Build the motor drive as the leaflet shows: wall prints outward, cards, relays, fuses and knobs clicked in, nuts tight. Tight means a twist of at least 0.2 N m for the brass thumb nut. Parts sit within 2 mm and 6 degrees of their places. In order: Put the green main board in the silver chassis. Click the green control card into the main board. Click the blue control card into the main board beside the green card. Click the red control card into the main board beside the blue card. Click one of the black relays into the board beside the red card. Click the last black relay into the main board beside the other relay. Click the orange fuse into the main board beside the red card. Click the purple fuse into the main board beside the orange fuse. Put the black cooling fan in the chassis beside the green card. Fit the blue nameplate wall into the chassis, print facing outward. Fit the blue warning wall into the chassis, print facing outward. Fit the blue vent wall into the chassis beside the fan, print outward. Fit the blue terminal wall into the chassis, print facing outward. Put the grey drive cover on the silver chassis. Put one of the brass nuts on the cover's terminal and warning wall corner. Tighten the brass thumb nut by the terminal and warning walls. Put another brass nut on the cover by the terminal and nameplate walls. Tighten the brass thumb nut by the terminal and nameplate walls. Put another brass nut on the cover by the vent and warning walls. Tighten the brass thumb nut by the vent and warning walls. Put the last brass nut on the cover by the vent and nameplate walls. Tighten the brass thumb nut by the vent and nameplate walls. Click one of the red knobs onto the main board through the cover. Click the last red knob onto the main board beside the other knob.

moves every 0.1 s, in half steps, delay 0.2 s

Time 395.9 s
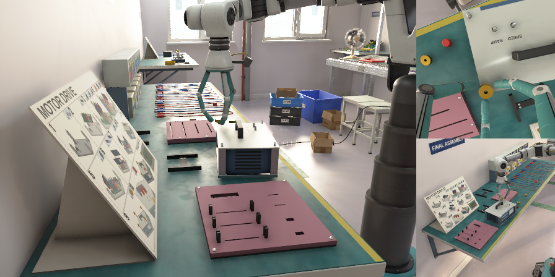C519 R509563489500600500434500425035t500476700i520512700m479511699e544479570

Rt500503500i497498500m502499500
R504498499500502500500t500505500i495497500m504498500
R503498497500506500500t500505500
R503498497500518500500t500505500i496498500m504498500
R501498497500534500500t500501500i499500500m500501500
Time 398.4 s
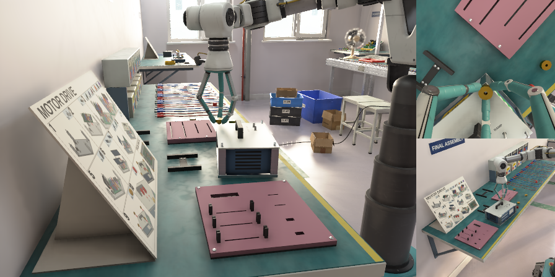C519 R508564489500600500598500521018t500485698i513507699m485509699e545485570

R505496496500648500500
R505496496501648502500
R503496497501648502500i475492490
R503496497501648502500e503508501
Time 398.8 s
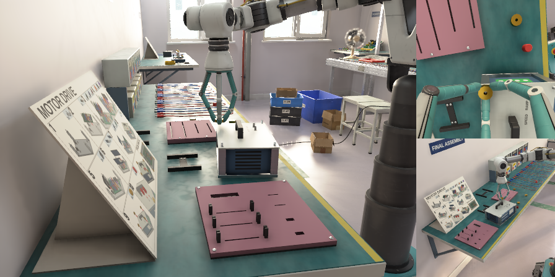C519 R509564489501600500579500438018t500485698i513507699m485509699e546488570

R503496497500648500500t500514495i477494491m520487491
R501496497500640500500t500515495i475492490m523485490
R501496497500598500500
R501496497500552500500
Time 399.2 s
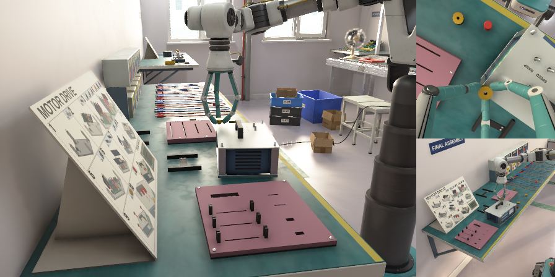C519 R509564489500600500503500400019t500485698i513507699m485509699e546490569

hold
hold
hold
R499496498501496502500t500512496i481494493m518489493
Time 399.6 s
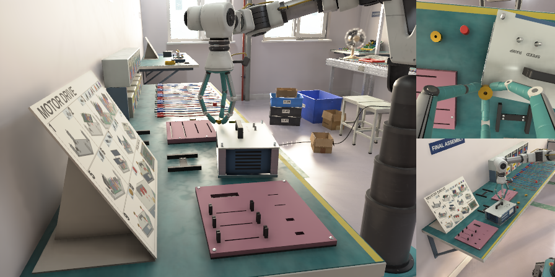C519 R509564489501600500470501405018t500485698i513507699m485509699e547491569

R499494498499486503500t500504499i494498498m506496498
R497494499499448503500t500499500i501500500m499500500
R498494501501406502500t500499500i501501500m499501500
R498496501501374502500t500499500i501501500m498502500
R500496500500362500500t500499500i501501500m498502500
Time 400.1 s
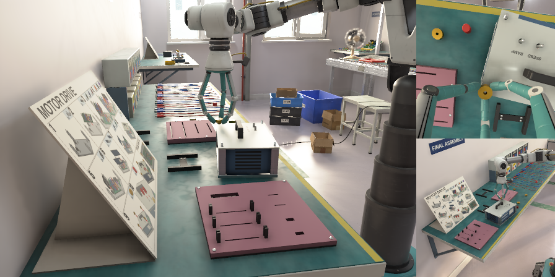C519 R509564489500600500479500402021t500483699i514507699m484508699e547491569

R502498499502360499500t500497499i502500499m497502500
R502498499503360501500i502500499
R502498499501360502500t500499500
R503498497500360500500t500499501i502501500
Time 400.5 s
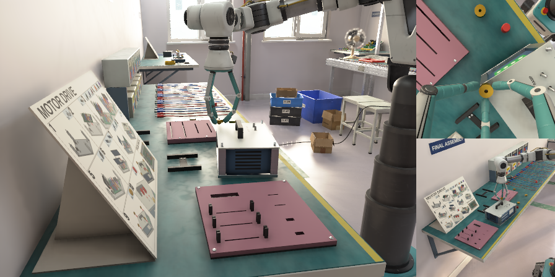C519 R508563489500600500553500416027t500481699i517510699m482510699e546489570

R504498499502360499500
R502498499502360499500t500499500
R501498497501362502500t500499500i501501500
R502498499500362500500t500498501i501501501m499500501
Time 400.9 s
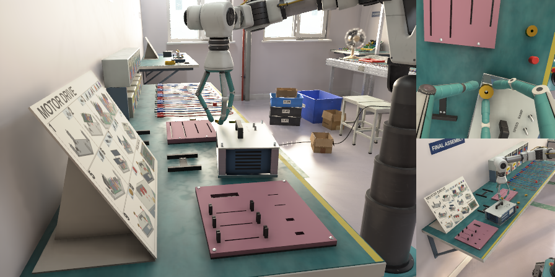C519 R508564489500600500599500483030t500479699i519511699m481511699e546487570

R504496499500360500500t500498501i501501501
R504496499500360500500
R503498497501360502500e496482501
R501498497501360502500
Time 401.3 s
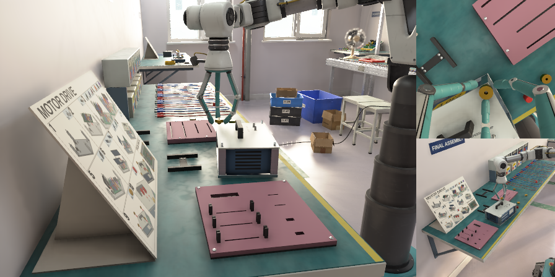C519 R508564489500600500579500562033t500477700i520512699m480511700e545485570

R501496497501360502500
R504498499502360499500
R504498499502362499500
R504496499500362500500
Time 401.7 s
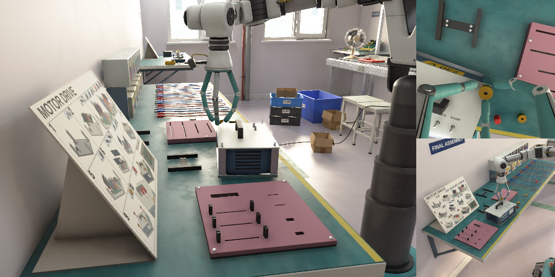C519 R508564489499600500507500600034t500477700i520512700m480511700e545482570

R504496499500360500500
R504498499500360500500
R504498499502360499500
R504498499502360499500
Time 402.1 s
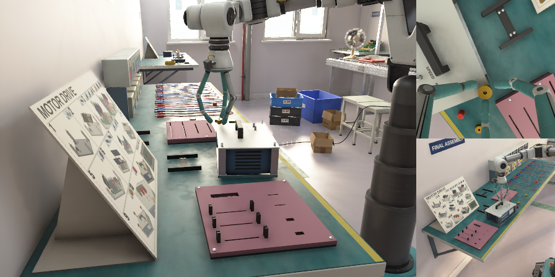C519 R508563489500600500431500572034t500477700i520512700m480511700e545481570

R502498499501360502500
R502498499500360500500
R503498501500362500500
R502496499502368499500
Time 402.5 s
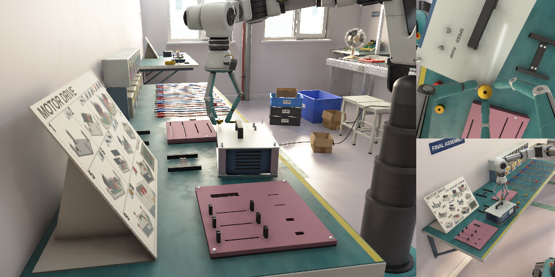C519 R509564489500600500400500497034t500477700i520512700m480511700e544480569

R504496499501408502500
R504496499501450502500
R504498499500484500500
hold
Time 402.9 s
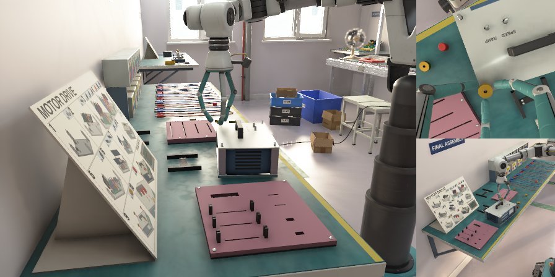C519 R508564489500600500429500429034t500477700i520512700m480511700e544479570

hold
R503498497500504500500t500503500i497498500m503499500
R504498499500508500500t500506500i496497500m505497500
R504500499500518500500i495497500m505497500
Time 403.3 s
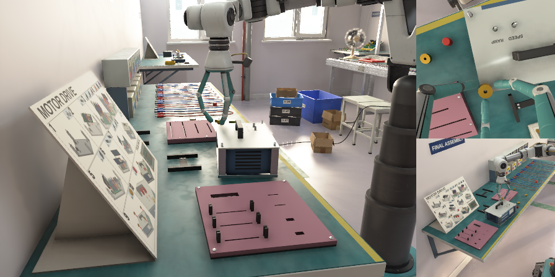C519 R509564489500600500435500424034t500477700i520512700m480511700e544479570

R504498499500534500500t500501499i499499499m502499499
R501498497500570500500t500506498i492496497m508496497
R501498497500608500500t500512496i486492495m515492494
R501498497500634500500t500509498i490495497m510494497e500500500
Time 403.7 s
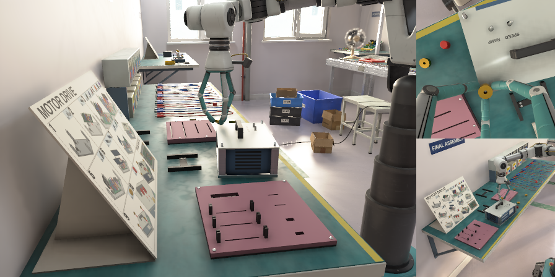C519 R509564489500600500428500431024t500481700i516509699m484509700e544480570

R502498499500644500500t500509497i488495496m512492495
R502498499500646500500t500511496i486495495m514490494
R502498499500648500500t500512496i484494495m515489494
R502496499500648500500t500512496i484494494m516488493
